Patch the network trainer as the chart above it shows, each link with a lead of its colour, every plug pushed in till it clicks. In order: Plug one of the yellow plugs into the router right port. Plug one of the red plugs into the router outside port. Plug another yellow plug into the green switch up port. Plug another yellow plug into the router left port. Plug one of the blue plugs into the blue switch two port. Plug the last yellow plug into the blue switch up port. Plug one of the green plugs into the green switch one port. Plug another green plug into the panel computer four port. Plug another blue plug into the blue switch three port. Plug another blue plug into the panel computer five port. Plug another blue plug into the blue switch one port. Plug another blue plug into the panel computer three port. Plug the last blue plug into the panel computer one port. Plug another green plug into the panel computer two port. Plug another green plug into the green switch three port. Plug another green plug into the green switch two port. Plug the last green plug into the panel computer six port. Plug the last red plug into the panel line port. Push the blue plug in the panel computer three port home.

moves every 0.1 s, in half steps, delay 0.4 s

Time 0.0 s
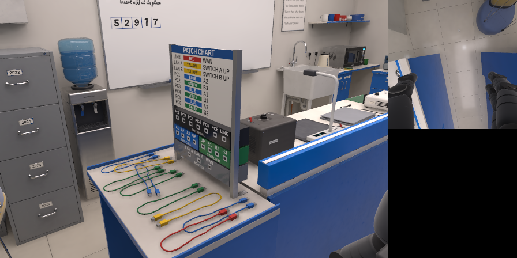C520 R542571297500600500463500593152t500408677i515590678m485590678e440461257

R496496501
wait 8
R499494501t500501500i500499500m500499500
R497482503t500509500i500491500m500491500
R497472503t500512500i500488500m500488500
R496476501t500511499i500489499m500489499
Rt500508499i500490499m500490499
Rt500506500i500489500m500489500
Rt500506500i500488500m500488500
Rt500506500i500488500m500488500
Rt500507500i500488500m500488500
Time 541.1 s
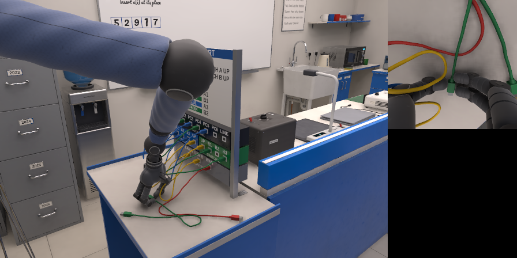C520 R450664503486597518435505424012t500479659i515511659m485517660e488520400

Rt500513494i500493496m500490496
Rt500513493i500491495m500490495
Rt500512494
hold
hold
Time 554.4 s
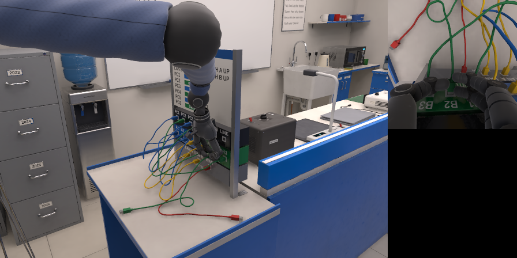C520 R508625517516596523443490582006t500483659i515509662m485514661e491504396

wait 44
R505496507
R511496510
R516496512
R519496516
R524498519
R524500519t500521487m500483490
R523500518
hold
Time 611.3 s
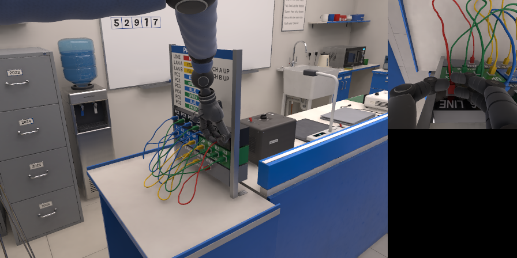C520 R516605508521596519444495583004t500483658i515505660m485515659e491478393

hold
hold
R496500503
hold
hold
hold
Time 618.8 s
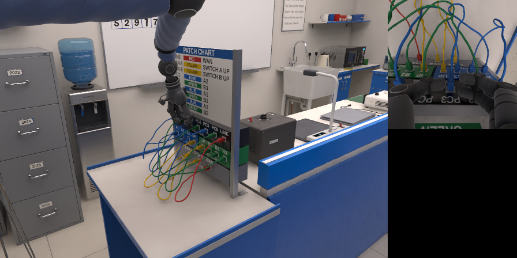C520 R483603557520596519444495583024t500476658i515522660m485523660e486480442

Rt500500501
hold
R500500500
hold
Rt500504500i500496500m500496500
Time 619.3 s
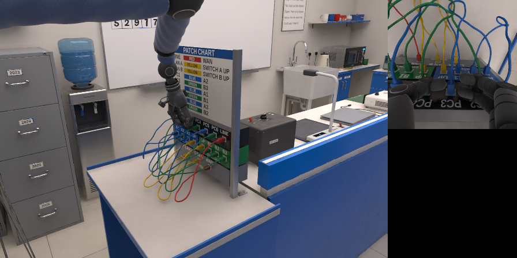C520 R483605557522596518445497583024t500476658i515522660m485523660e486480444

R500500500502498501500t500505500m500495500
Ri500496500
Rt500503500i500496500m500495500
Rt500497500i500496500m500495500
Ri500496500m500495500
Ri500496500m500501500
Rt500498501i500496501m500501500
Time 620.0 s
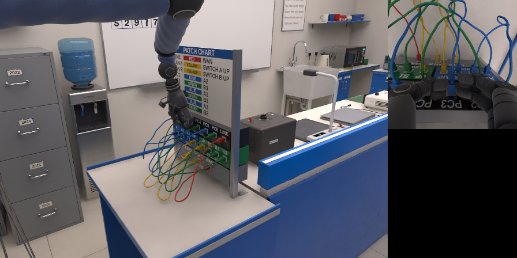C520 R483605557521596519444496583015t500481658i515519660m485519660e486480444

Ri500496501
Ri500495500
Rt500501501i500498500
Rt500509497i500495497m500493497
Rt500516492i500489493m500487494
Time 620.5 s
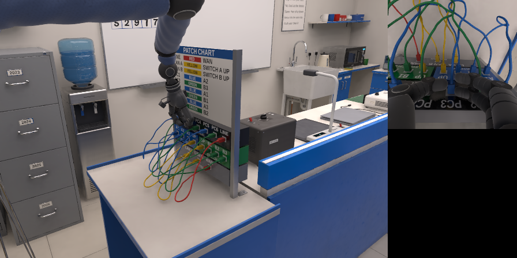C520 R483605557521596519444496583012t500479658i515513660m485516660e486480443

Rt500517491i500487492m500486493
Rt500514492i500490494m500487494
Rt500514492i500490494m500486494
Rt500515492i500489494
hold
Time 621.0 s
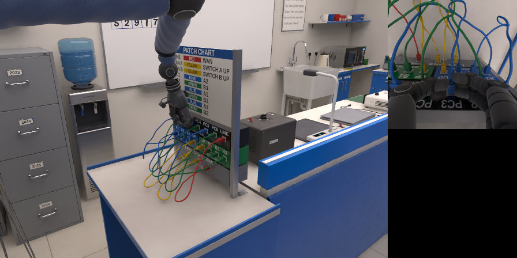C520 R483605557521596519444496583006t500483658i515508659m485515660e486480443

Rt500516491i500488493m500484493
Rt500518489i500486491m500483491
Rm500482491
Rt500519488i500486491
Ri500485490m500481490
Rt500520487
hold
hold
Rt500521486i500484489m500480489
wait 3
R500500504
R505500507
R509500509
R513500511
R516500512
R517502515
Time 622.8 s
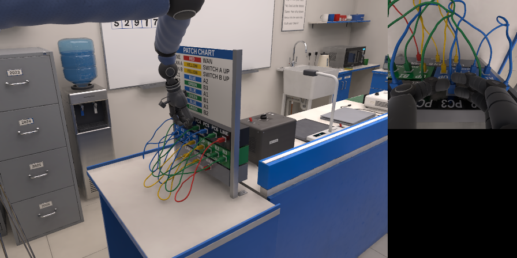C520 R483605557521596519444496583004t500484659i515506660m485515660e486480443

R519502516
hold
hold
R513500511
R507500508
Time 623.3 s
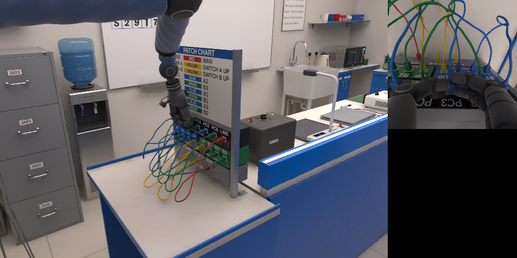C520 R484605558521596519444496583004t500484659i515506660m485515660e486481444

R501502503
R496502500
hold
R496500500
hold
hold
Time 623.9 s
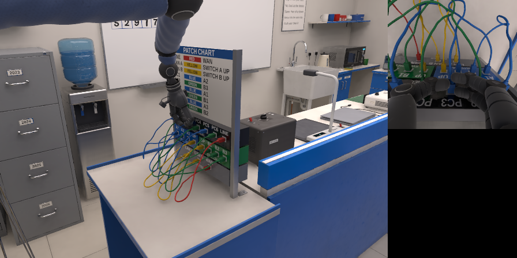C520 R484605558521596519444496583004t500484659i515506660m485515660e486481444

R496496500500500500500
hold
hold
hold
hold
hold
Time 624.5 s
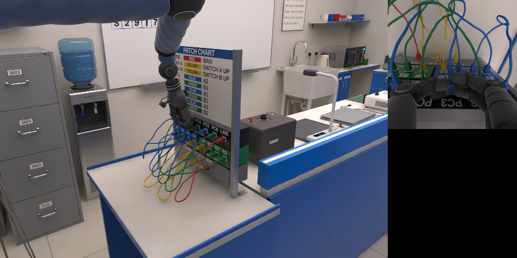C520 R484605557522596519444496583004t500484659i515506660m485515660e486481443

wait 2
Rt500521486i500485490m500480490
Rt500511495i500497498m500491497
Rt500492503i500518506m500511505
Rt500476508i500530508m500524508
R497498501t500473508i500533507m500528508
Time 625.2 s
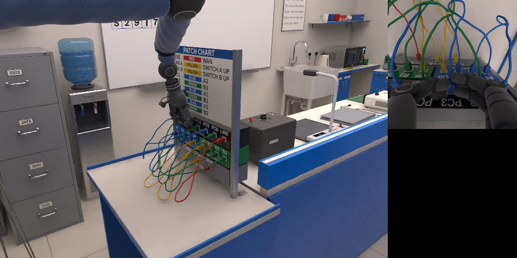C520 R483605557522596519444496583004t500484659i515506660m485515660e486481443

Rt500478505i500520503m500518504
Rt500484502i500508501
Rt500487501m500506501
Rt500489500m500506501
Rt500491499m500507501
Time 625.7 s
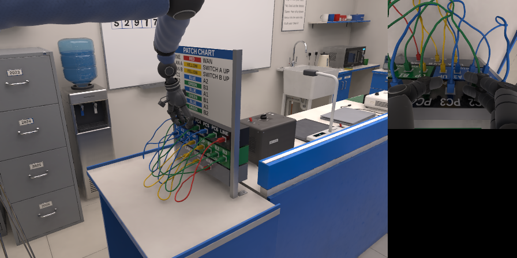C520 R483604558522596519444496583048t500465666i515537669m485536668e486480443

Rt500493499m500508502
Rt500494500
Rt500495501m500508502
R496504498m500508502
R490502493t500496502m500508502
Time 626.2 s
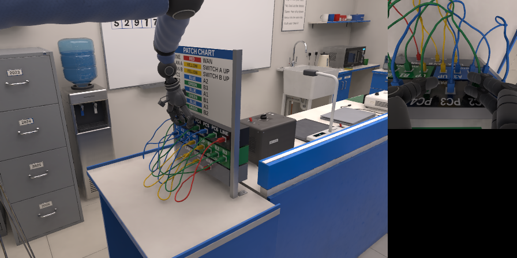C520 R483604557522596519444496583057t500459663i515541669m485538668e486480443

R477496482m500508502
R464486469t500498502m500508502
R452476452497498501500t500501503m500506501
R449468435m500499500e509482458
R450470420496500500500t500502502m500495499e509478453
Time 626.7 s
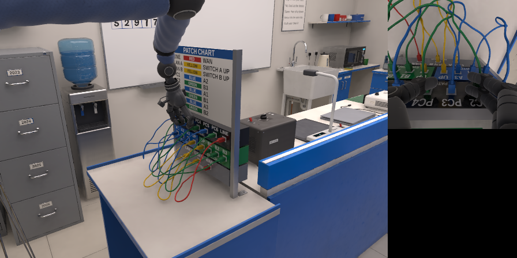C520 R482604556522596519445496583061t500457664i515541669m485540669e486480442

R455474405494502499500m500494499e510476443
R463478397491502500500m500496499e509480440
R470484392488502501500e509484436
R475486392488502501500e507482435
R480488390487502498500e505478440
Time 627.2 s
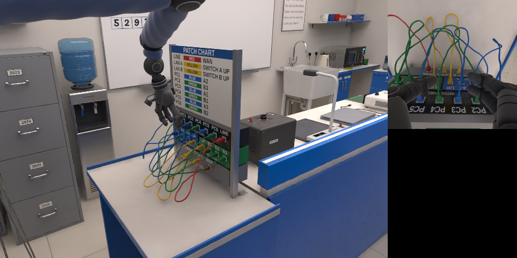C520 R470598540522596518444497583062t500457668i515541669m485543670e489476433

R485492390487502498500e499454448
R488494387487502500500e498452441
R490496388487502500500e500474431
R494500388487502500500e501494425
R498502390487502500500e501500420
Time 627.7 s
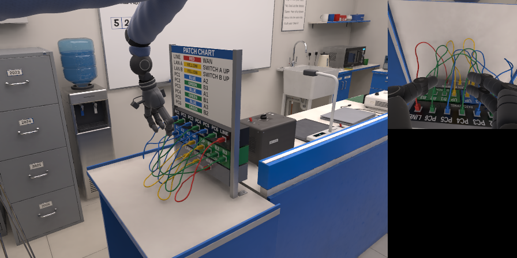C520 R464594510523597510445504584060t500458668i515541669m485541669e490470416

R498504390489502499500e498506417
R499504388489500499500e496508409
R497508392491500500500e491512409
R496508403494502499500
R497510419496502500500
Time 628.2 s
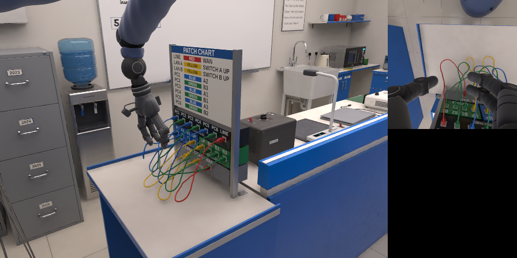C520 R463595480523597500446512584060t500458668i515541669m485541669e490463398

R494510439
R493510459
R493506479498500499500
R492504489
hold
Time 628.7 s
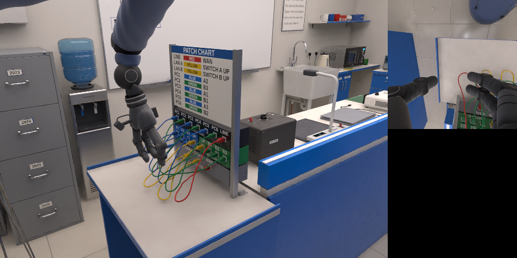C520 R463597454523597496447516583060t500458668i515541669m485541669e488466375

hold
hold
hold
hold
hold
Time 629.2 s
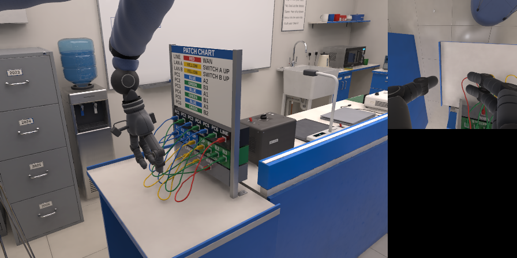C520 R462599450523597495447517583060t500458668i515541669m485541669e487468369

hold
hold
hold
hold
hold
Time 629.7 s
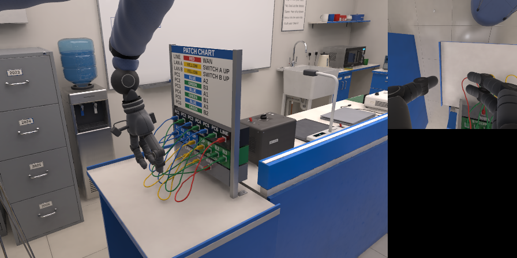C520 R462599450523597495447517583060t500458668i515541669m485541669e487468369

hold
hold
hold
hold
hold
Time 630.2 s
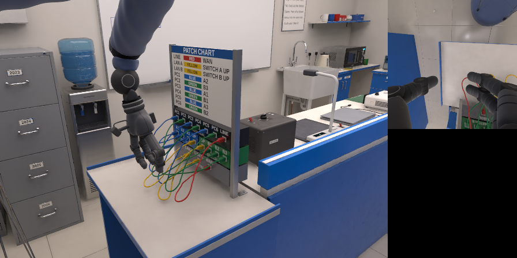C520 R462599450523597495447517583060t500458668i515541669m485541669e487468369

done
